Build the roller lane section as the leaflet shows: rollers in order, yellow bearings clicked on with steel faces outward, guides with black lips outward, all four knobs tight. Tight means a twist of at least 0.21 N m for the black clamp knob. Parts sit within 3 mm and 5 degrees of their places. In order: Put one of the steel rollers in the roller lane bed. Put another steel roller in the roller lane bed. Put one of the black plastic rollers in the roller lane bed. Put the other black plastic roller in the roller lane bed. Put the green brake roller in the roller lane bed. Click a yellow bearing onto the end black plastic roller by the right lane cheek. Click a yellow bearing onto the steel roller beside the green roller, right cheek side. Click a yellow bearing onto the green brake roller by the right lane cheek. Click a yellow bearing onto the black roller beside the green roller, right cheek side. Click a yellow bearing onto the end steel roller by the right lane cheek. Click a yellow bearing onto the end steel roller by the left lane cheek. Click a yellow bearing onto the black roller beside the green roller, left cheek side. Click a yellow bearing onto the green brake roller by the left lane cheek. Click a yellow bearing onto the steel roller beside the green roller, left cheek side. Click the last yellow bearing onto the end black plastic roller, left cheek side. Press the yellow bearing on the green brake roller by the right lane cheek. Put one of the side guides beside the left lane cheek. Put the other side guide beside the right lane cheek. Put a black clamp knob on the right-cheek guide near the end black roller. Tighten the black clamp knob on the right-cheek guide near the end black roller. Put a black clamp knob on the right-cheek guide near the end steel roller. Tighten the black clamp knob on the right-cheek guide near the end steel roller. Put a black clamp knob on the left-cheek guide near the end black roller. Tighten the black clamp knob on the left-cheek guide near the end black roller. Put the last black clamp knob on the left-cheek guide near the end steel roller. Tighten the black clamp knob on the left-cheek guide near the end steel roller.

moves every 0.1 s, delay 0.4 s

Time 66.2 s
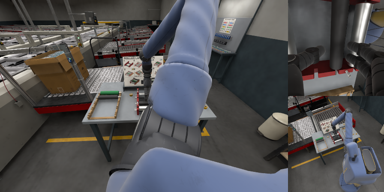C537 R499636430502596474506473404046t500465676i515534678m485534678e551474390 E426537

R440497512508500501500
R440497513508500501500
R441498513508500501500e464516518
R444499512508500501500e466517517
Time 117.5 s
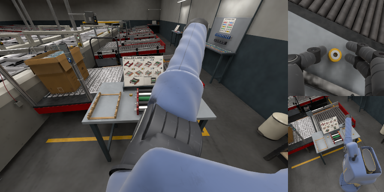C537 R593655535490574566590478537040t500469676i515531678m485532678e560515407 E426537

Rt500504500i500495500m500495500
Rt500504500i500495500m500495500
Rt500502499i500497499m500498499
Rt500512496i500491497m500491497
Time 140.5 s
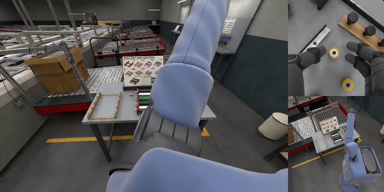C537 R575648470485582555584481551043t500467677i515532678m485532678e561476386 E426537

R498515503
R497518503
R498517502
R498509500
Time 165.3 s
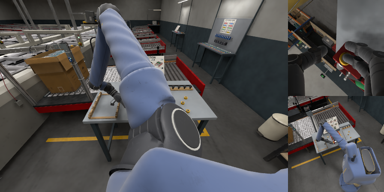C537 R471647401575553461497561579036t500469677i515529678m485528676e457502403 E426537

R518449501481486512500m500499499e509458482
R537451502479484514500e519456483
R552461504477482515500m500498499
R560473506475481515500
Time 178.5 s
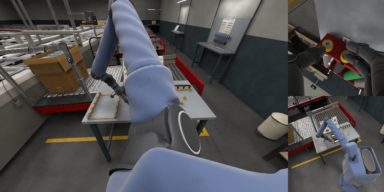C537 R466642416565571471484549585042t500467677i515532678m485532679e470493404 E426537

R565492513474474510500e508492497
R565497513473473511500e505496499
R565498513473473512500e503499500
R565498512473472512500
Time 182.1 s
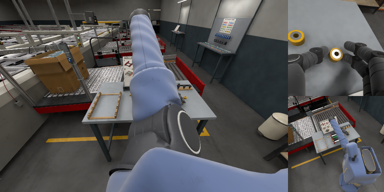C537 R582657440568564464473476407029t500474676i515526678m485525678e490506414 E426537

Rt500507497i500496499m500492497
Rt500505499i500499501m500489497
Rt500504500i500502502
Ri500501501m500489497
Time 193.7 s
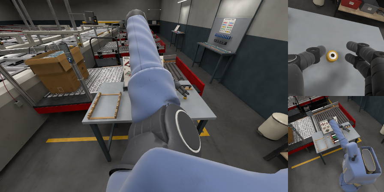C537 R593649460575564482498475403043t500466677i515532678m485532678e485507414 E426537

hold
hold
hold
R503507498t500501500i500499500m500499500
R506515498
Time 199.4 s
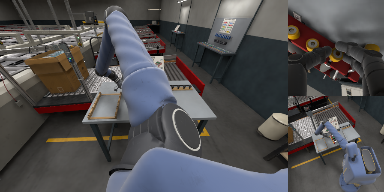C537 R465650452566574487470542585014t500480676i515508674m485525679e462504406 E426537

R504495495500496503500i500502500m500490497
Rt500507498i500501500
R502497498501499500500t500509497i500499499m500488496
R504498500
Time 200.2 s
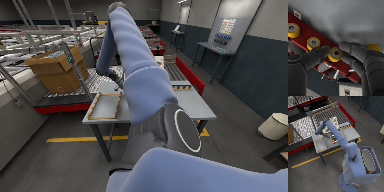C537 R466649452564576490464541584020t500476677i515515676m485523679e466501407 E426537

R507498498i500499500m500486495
R505498498t500508497
R503498498i500501500m500486495
Rt500508497m500485495
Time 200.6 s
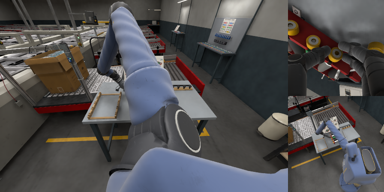C537 R468649452564576490464541584019t500477677i515514676m485524679e468501407 E426537

Rt500509497i500499500m500483495
Rt500512496i500497499m500481494
Rt500507498i500498499m500490497
Rt500501500i500501500m500499500
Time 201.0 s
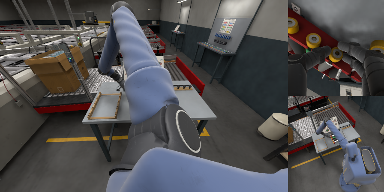C537 R470649452564576490464541584018t500478677i515513676m485524679e470500407 E426537

Rt500498500i500503501m500501500
Rt500497500i500505501m500502500
R501499499t500495500i500506501m500503500
Rt500493500i500511501m500506499
Ri500511501m500504499
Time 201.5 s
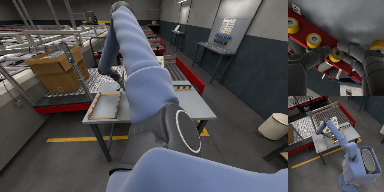C537 R470649452564576490464541584018t500478677i515512675m485526680e470500407 E426537

Rt500495500i500510501m500501499
Rt500496500i500506501
Rt500496500m500498499
R496498498i500502501
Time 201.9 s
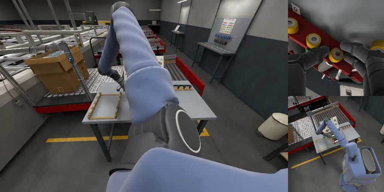C537 R470649452564576490464541584027t500474677i515518676m485529680e470500407 E426537

R487498497
R482497495500504499500t500500501
R487497492500510497500
R495497490500515495500
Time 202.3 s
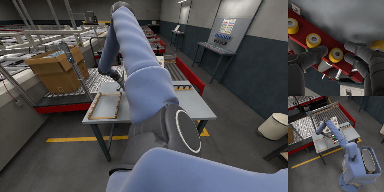C537 R470649452564576490464541584036t500470676i515528678m485530678e470500407 E426537

R501497489501516495500t500501500e480517500
R504496490501514496500e481512498
R508496493500510497500e486509498
R512497496e494506500
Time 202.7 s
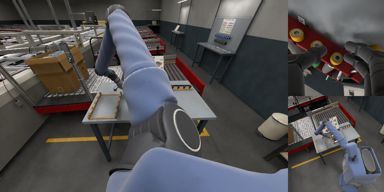C537 R464649450565575485471542586038t500468677i515529678m485529678e464503407 E426537

R514498498e500505502
R515499498500501500500m500500501e502506504
hold
R512500498m500500502
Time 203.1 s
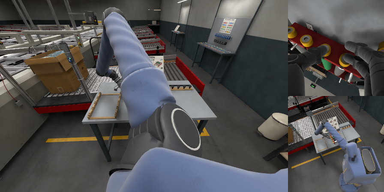C537 R466648446565571473491542590037t500469677i515529678m485529678e460505406 E426537

hold
hold
R500500497t500497500i500503500m500504503
R490499497499501498500m500505503
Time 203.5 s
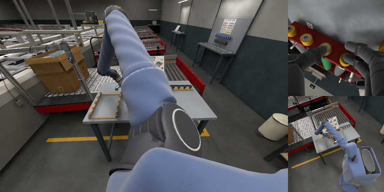C537 R468647447565571473491543590037t500469677i515529678m485529677e462504406 E426537

R484497497494491502500i500503500m500505502
R483494497488479506500
R487491499484472508500m500500499
R492491502482469508500e493492492
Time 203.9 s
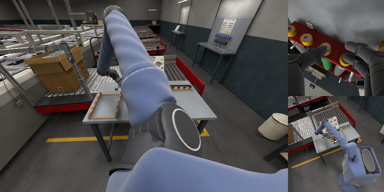C537 R467647446565571473491543590039t500468677i515530678m485529678e461504406 E426537

R496493504482467508500e497495496
R498495507482466507500e502498500
R499496507482466505500e502501502
R499497507482466503500e503502503
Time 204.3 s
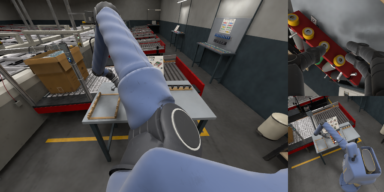C537 R460645446567572481460556572044t500466677i515532678m485533679e454501401 E426537

R499497507482466502500e501501501
R499498507481466501500e502502501
R500498506481466500500e502501501
R500498506482465499500e504502503
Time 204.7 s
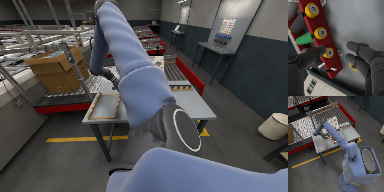C537 R459644450567574494429566526043t500466677i515532678m485532678e455497400 E426537

R500497507482465497500e498500499
R501498507482466496500e501503502
R500498506483466495500e499502501
R501499506483466494500e502502502
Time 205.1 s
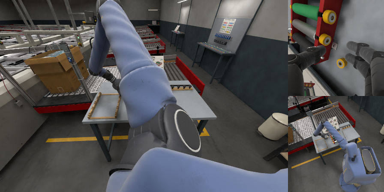C537 R458644454566575507430565470043t500466677i515532678m485532678e458495400 E426537

R500498506483466492500e501504502
R501498507483466491500e505506505
R501498507483466490500e504506505
R501499507484467489500e495502500
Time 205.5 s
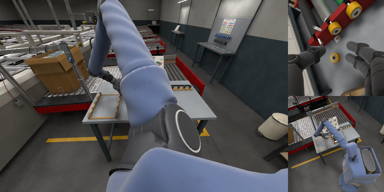C537 R458644458564574521462554425043t500466677i515532678m485532678e460494400 E426537

R501499507484467487500e498505502
R500499507484467486500e501507504
R501500508485468485500e501507504
R502500508486469485500e502508505
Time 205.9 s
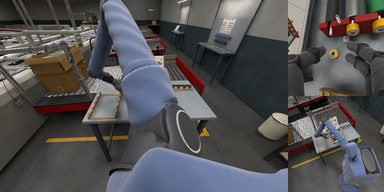C537 R458643461562572532506536407043t500466677i515532678m485532678e462493401 E426537

R502503507486470484500e500509505
R502505506487472484500e505514509
R503507503491479487500e504515509
R504509501495488493500
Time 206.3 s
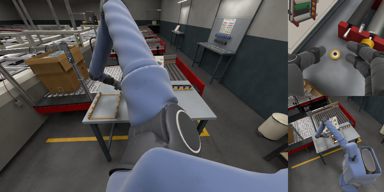C537 R458644466557568546560504420043t500466677i515532678m485532678e462493401 E426537

R502505500498495497500
hold
R500498498
hold
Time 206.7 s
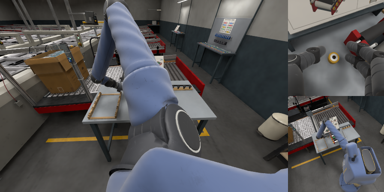C537 R458647469553565555581479446043t500466677i515532678m485532678e465497404 E426537

hold
hold
hold
R501497498
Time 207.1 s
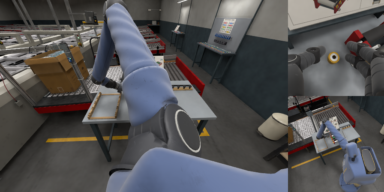C537 R458648469553564556583475450043t500466677i515532678m485532678e464498404 E426537

hold
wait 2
R502507499t500501500i500499500m500499500
R504515499
R504519500500499500500
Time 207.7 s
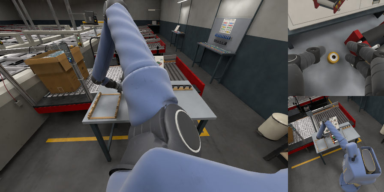C537 R459648469553564556583476450043t500466677i515532678m485532678e464497404 E426537

R503516500
R502508499
R501501498
hold
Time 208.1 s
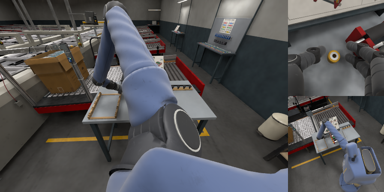C537 R459652469553564556583475450042t500467677i515531678m485532678e463500405 E426537

R501500498500500500500t500504500i500496500m500495500
Rt500505500i500495500m500494500
Rt500505500i500495500m500494500
Rt500505500i500495500m500494500
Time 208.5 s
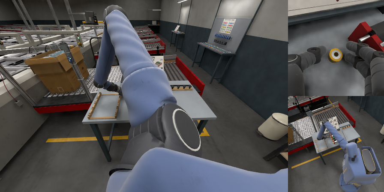C537 R460656469552564556583476450041t500468677i515531678m485532678e462503406 E426537

Rt500501500i500499500m500499500
Rt500507498i500494498m500493498
Rt500518494i500486496m500485495
Rt500524491i500482494m500481493
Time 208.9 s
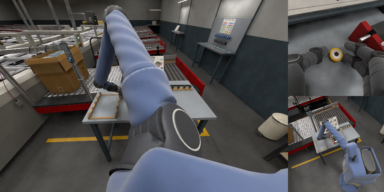C537 R459656469552564557583476450031t500473676i515527678m485526678e462504406 E426537

Rt500515494i500490497m500485495
Rt500508497i500499500m500487496
Rt500500501i500507503m500489497
Rt500499501i500509503m500490498
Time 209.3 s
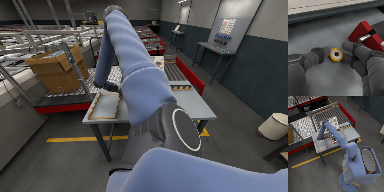C537 R460657469552564556583476450020t500478675i515518676m485524678e462504406 E426537

Rt500499501m500492498
R501497499500501501500m500491497
R501493499503506504500t500507498i500499500m500489497
R501489499506512508500t500512496i500494499m500486496
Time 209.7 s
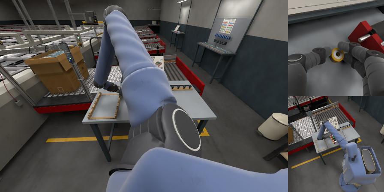C537 R460657469552564556583476450018t500479676i515514675m485526679e462504406 E426537

R500489499510521513500t500512495
R500492500514528517500t500514495i500494498m500484495
R500494500516532518500t500512495
R500494500517533518500t500514495i500496498m500480493e499504501
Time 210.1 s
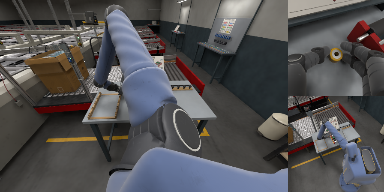C537 R460656469553565555582479447022t500476677i515519676m485524678e463503406 E426537

R500494500517533516500t500516494i500495498m500478492e492501498
R499493499518533515500t500518493i500494498m500476491e488501497
R500494499518534514500t500520491i500494497m500474489e495505501
R501494500519535513500t500521491i500494498m500472489e494505500
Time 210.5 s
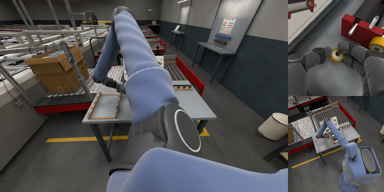C537 R460653469557569545552512415016t500480675i515512674m485525679e470504409 E426537

R501495500518534512500m500471489e493506500
R500494499519534511500t500518492i500499500m500471489e495507501
R500493499520535510500t500516493i500501501m500474491e491506500
R501494499519535509500t500514495i500503502m500476492e493509502
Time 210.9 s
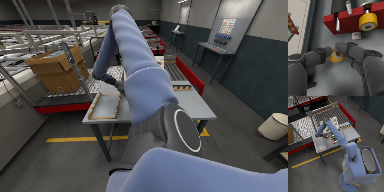C537 R460651469561572534500543410012t500481675i515506672m485526679e468503408 E426537

R500495499519535507500t500512495i500504502m500477492e489509500
R502496498519536506500t500511496m500478492e490511501
R501495498520536505500t500510497i500504502m500479493e486509499
R502496497520536504500t500509497i500503501m500478493e489511501
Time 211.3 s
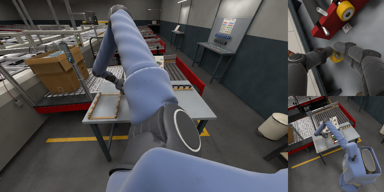C537 R459649469563574523451561438010t500482675i515504672m485527679e467503407 E426537

R502497497520535502500m500477492e486512500
R503498498520536501500t500509497i500502501m500481494e486514500
R503498499520535500500t500508497i500502501e484514499
R504499500520535499500i500502501m500482494e487516501
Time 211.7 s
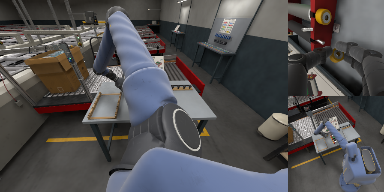C537 R460648468565575510425566492013t500481676i515508674m485527680e464504407 E426537

R505499500520535497500t500507497e486519502
R506500500519533497500i500502500e485517501
R507501499514525497500m500481493e486515500
R508501499508515498500t500510497i500500499m500480493e493514502
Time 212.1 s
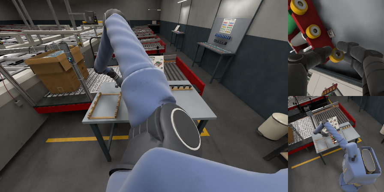C537 R461648468566575498435558549015t500480676i515510675m485526680e460507407 E426537

R507500499504507499500t500513495i500497499m500479492e497512503
Re497509502
Rt500508497i500501501m500483494
Rt500505499i500505502m500485495
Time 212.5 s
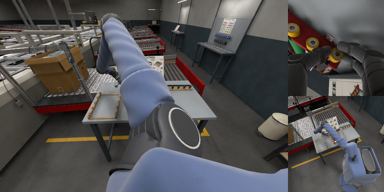C537 R463649468565575488466544583017t500479676i515512675m485525679e457511407 E426537

R501498498
R503498497501498501500
R504497496501496501500
R503496496
